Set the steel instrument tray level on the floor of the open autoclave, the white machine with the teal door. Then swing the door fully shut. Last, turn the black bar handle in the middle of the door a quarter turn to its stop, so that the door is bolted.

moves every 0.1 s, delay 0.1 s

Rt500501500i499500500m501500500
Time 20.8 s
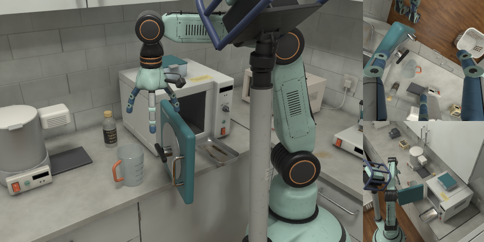C528 R482602456500600499418499443142t500418647i571541647m429541647e569551463

R502501502500501500500t500512500i490494500m510494500
R506501505500503501500
R512502510500506503500t500510499i491495499m509495499
R518504515501510504500t500507499i491495499m509495499
R526506522501514505500t500506500i490494500m510494500
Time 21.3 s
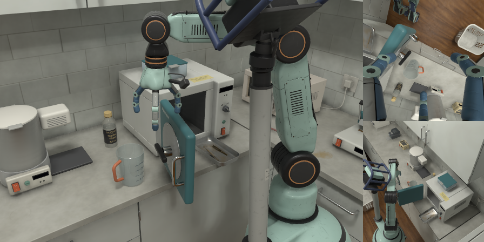C528 R487603460496600500413497451118t500433646i558533647m442533647e576549464

R532508527502518507500t500505500i490494500m510494500
R536509530502520507500t500506500i489494500m511494500
R539509531502521507500t500507500i490494500m510494500
R538509532502521508500t500508500i490494500m510494500
R537509532502521508500t500509500i490494500m510494500
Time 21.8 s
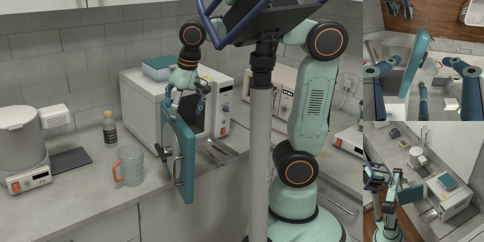C528 R505608477483598506402484486087t500443647i542524647m458524647e603548462

R538510531502521507500t500509500i490494500m510494500
R537510531502520507500t500509500i490494500m510494500
R537512532502521507500t500511500i496498500m504498500
R537513530502521507500t500512500i495498500m505498500
R537516530502521507500t500512500i496498500m504498500
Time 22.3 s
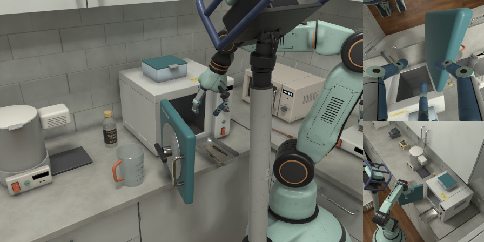C528 R525615495473595517408469524059t500459647i531518647m469518647e620552446

R536517530503520507500t500503500i494497499m506497499
R535518531503520506500t500512496i481489493m519489493
R535519530502520506500t500505499i494496498m506496498
R534519530502520507500t500513496i488493495m512493495
R534518529502519507500t500497502i510506503m490506503
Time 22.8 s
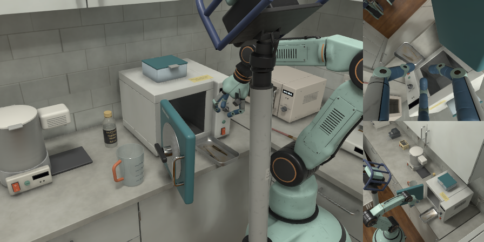C528 R544625513469590531429456555029t500472644i517510643m482510643e614555423

R530516525501517505500i510506504m490506504
R524514522501514504500
R518510517501510503500
R512506510501507502500
R507503505501504501500
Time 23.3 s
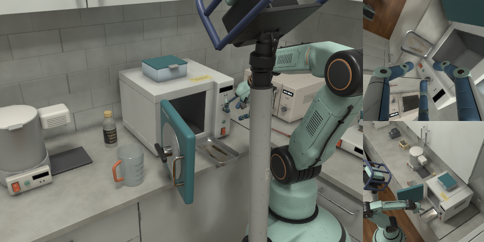C528 R556631523470587539447451569047t500468646i527516647m473516647e599555418

R503501502
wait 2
R500500500
R500504500e501503500
R500509500e501508500
R500515499e501514500
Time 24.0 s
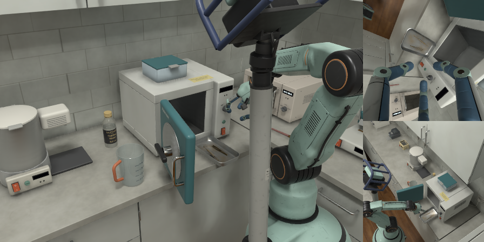C528 R557633524470587540448450570047t500468646i527516647m473516647e598556418

R500518499e500518500
R500522500e500519501
R500525500e500519502
R500522500e500518501
R500518501e500518500
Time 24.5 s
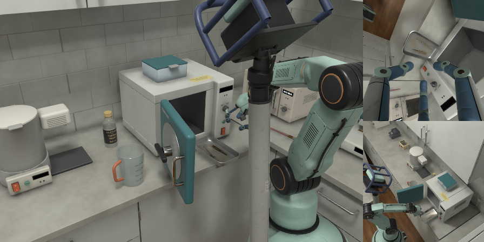C528 R557645524470587540448450570047t500468646i527516647m473516647e598566419

R500517501e500519500
R500519500e500519500
R500521500e500519501
R500519500e499519500
R500519500e499519500
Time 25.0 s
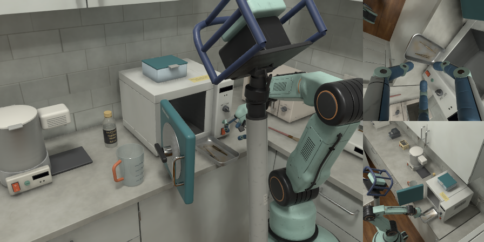C528 R557655524470587540448450570047t500468646i527516647m473516647e598576419

R500521500e499519501
R500521501e499519501
R499520501e499520501
R499520500e498521500
R500520500e498522499
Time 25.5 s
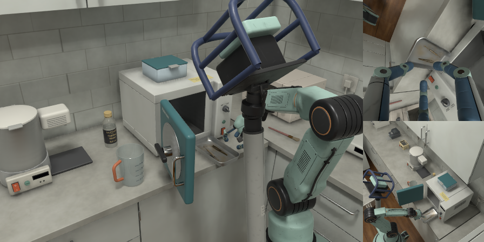C528 R556666524470587540448450570047t500468646i527516647m473516647e597587419

R500519500e497522499
R500519500e496523499
R500519500e496524498
R500519500e495524497
R500517500e495525496
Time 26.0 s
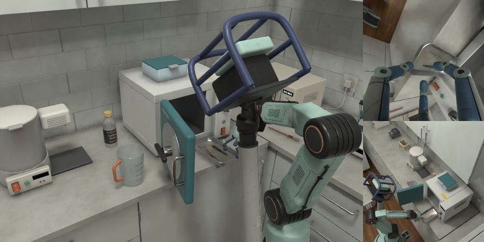C528 R556677524470587540448450569047t500468646i527516647m473516647e594600418

R501512500e494524495
R501506500e496515496
R500502499
hold
R500501500
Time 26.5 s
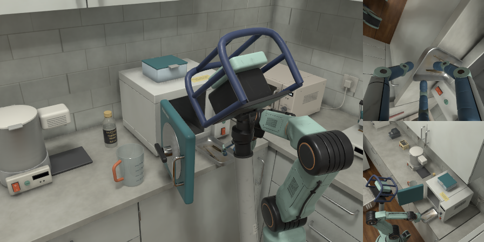C528 R557681524470587540448450569047t500468646i527516647m473516647e593606416

hold
hold
R500504502t500505500i495497500m505497500
R499508503
R498511504t500505500i495497500m505497500
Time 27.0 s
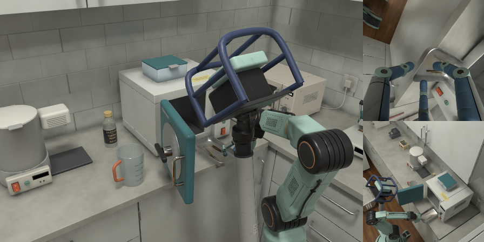C528 R556683525470587540448450569040t500472646i524514647m476514647e592606417

R498513504t500505500i495497500m505497500
R499514503t500504500i495497500m505497500
R500513501t500505500i495497499m505497499
R500510500t500504500i495497499m505497499
R500507500t500505500i495497500m505497500
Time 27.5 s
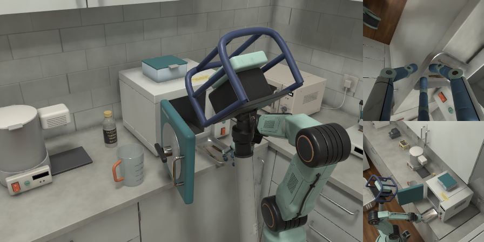C528 R556689526470587540448450570025t500479646i517510646m483510646e593604421

R500504500t500505500
Rt500505500i496498500m504498500
Rt500505500i495497500m505497500
Rt500505500
Rt500505500i496497500m504497500
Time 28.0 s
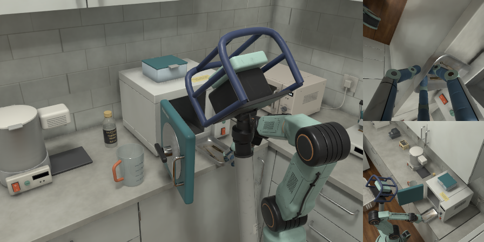C528 R556690526470587540448450570010t500486646i511507647m489507647e593604422

Rt500505500i495497499m505497499
Rt500505500i495497499m505497499
Rt500499500i495496500m505497500
Rt500502499i498498499m502498499
Rt500511494i487491491m513491491
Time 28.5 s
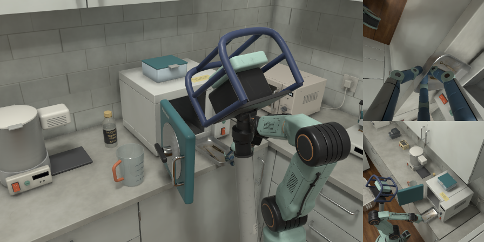C528 R556690526470587540448450570003t500489647i507505648m493505648e593604422

Rt500521488i477485481m523486481
Rt500526483i471482473m529482473
R500497499m528483474
R500494499501500500500
R499489498
R498484497501500501500
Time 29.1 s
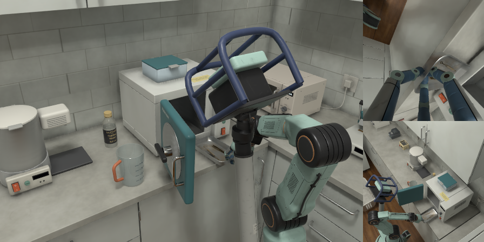C528 R556688525470587540448450569000t500492646i505505646m495505646e593605420

R496479495502500502500
R493476494
R491474493502500501500
R491475494502500502500
R493481495502500502500
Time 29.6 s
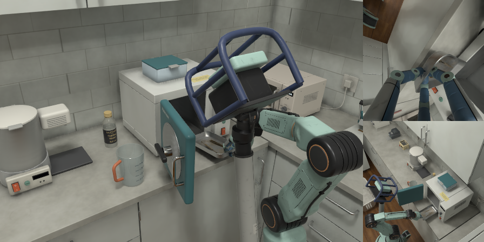C528 R552675522468585543449447568000t500492645i505505646m495505646e601607414

R495488496
R497494498
hold
hold
hold
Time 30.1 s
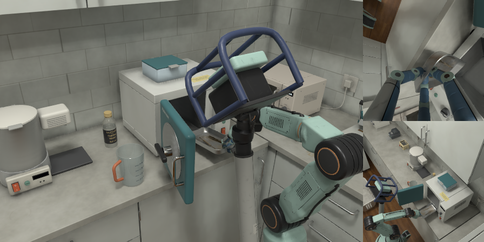C528 R551672521468584543450446568000t500492645i505505646m495505646e604608414

R497500498502500501500
R493500495503501501500
R488501490503501502500
R482501488504501502500
R478502492504502502500
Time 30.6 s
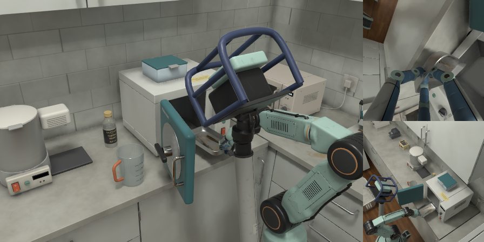C528 R546673517467582547451443566000t500492645i505505646m495506646e619609420

R476501499504502503500
R473501510503501503500
R472500520502500502500
R471501527
R472501531
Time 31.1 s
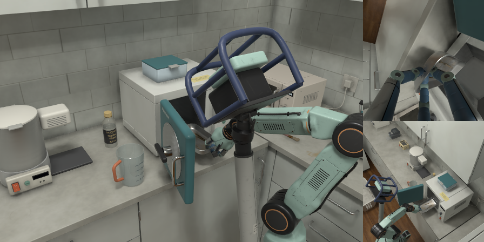C528 R531673524466579550454439565000t500492645i505505646m495505646e618603439

R474501534502500501500
R474501537
R475502537
R476502538
R476501538
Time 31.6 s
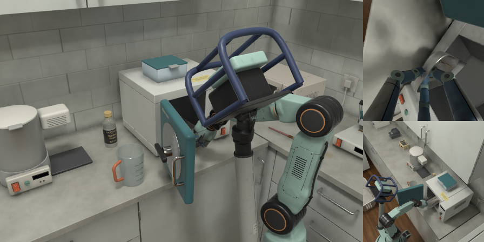C528 R516675543466579551454439564000t500492645i505505646m495505646e598598454

R476501539
R478502535
R481502531502500501500
R486503524
R490504519
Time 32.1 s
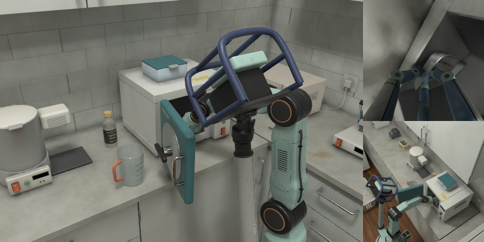C528 R504676560465578551454438564000t500492645i505505646m495505646e583600468

R494504512
R497503506
R499502502
hold
R500501500
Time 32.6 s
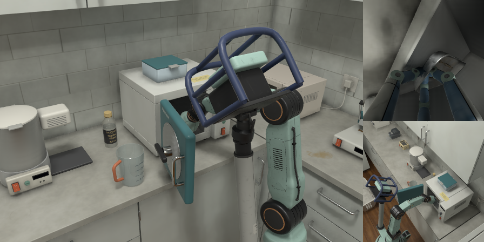C528 R502678564465578552455438564000t500492645i505505646m495505646e580601471

hold
hold
hold
hold
R501501500
R501502500
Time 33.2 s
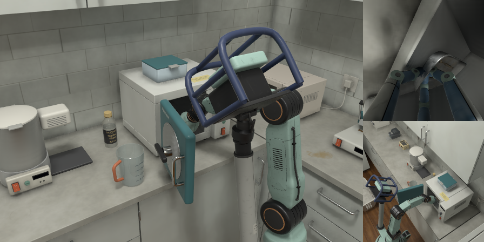C528 R502678564465578552455438564000t500492645i505505646m495505646e580601471

R500503500
R500499500t500523485
hold
hold
hold
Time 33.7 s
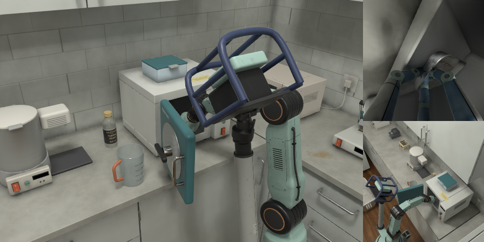C528 R502679564465578552455438564000t500492645i505506646m495506646e580601471

hold
hold
R500501500500500500500t500520487i475483477m525483477
Rt500506495i490491490m510491490
R500499500t500488501i510503499m490503499
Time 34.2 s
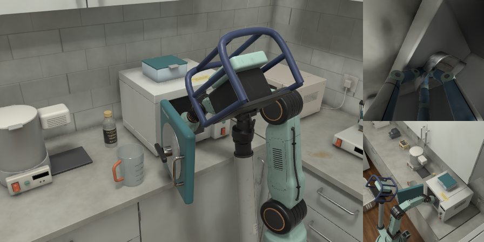C528 R502679564465578551454438564000t500492645i505506646m495506646e580601471

R500497500t500481502i519508501m481508501
R500493500t500480502i519509502m482508502
R501492500t500482502m487507502
R501492499t500486501i505503500m495503500
R502491497t500490501i501500500
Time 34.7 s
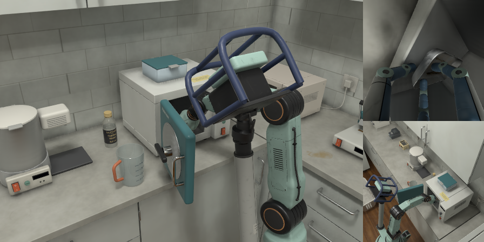C528 R502675564465578552455438564042t500470646i524514647m476514647e581600470

R505487491498501499500t500494501
R508483484495501497500t500503500
R512482475491502495500t500507500
R515483468488502493500t500507500
R517484465487502492500
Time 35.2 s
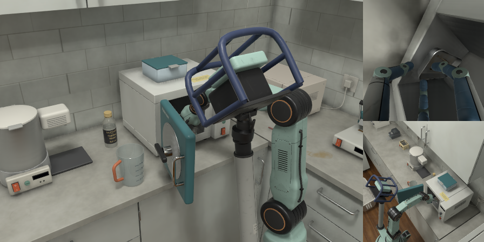C528 R508667553472586543452449571041t500471647i524514647m476514646e586599465

R517485466487503492500
R512488474490502494500
R508492483493501496500
R504497491495501498500
R501499497
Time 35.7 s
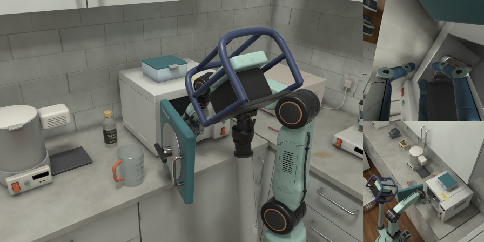C528 R514662540481594529450465580040t500472647i524514647m476514646e589599462

hold
hold
R500497500
R501490499e500490499
R501482499e500480498
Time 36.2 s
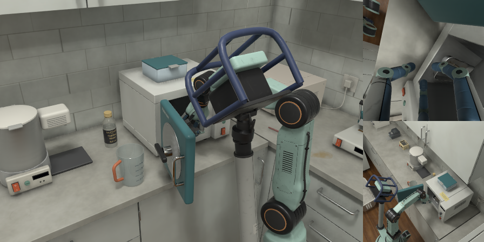C528 R514660540482594529450466580040t500472647i524514647m476514646e589597462

R500477500e499475498
R500479501e498477499
R500482501e499478499
R499489501e499484500
hold
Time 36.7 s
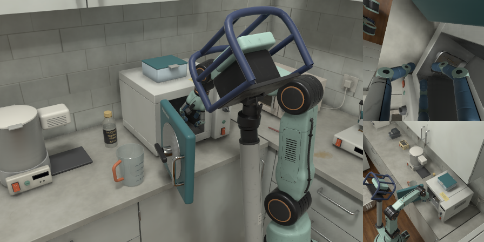C528 R514649540481594529451466580040t500472647i524514647m476514646e588585462

hold
hold
hold
hold
R500494498500501500500
R499485494500502500500
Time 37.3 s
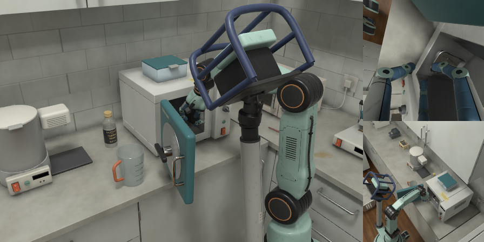C528 R514649540482594529451466580040t500472647i524514647m476514646e589585462

R497473489501504500500
R496464485500506499500
R495458481500508499500
R494456477500509500500
R492460471500510500500
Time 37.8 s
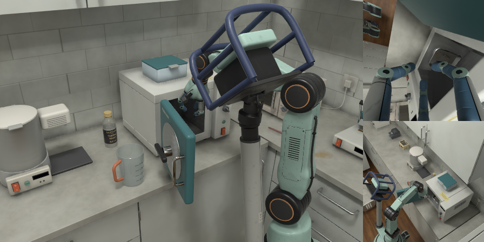C528 R513631532486594531459466585040t500472647i524514647m476514646e591585462

R491465466500511500500
R487470463500512500500
R483475462500512500500
R473483466500513500500
R464491471499513500500
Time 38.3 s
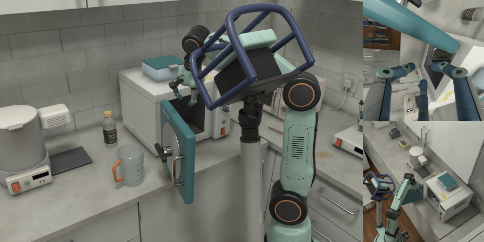C528 R506614513493594534479465591040t500472647i524514647m476514646e586586467

R456498477499512500500
R451503481499512500500
R451507483500512500500
R454511484500512500500
R465520488500511500500
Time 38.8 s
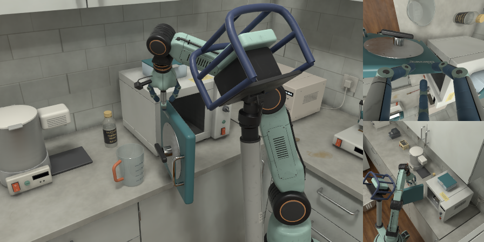C528 R483614501501594535500465594040t500472647i524514647m476514646e557593468

R476530492500510501500
R492534497500508501500
R505533500500505500500
R518523504
R529513506500498501500
